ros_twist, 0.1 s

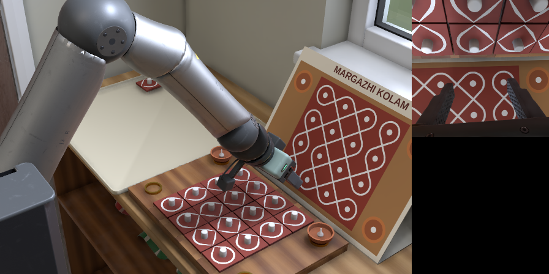R 38 -593 93, 9 -63 -77, 99 13 2, 69. Camera -678 102 851, 68 -48 -56, -58 -82 0

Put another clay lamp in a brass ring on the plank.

twist: {linear: {x: 0.248, y: -0.039, z: -0.010}, angular: {x: 0.02, y: 0.02, z: -0.23}}
gripper: {position: 0.069}
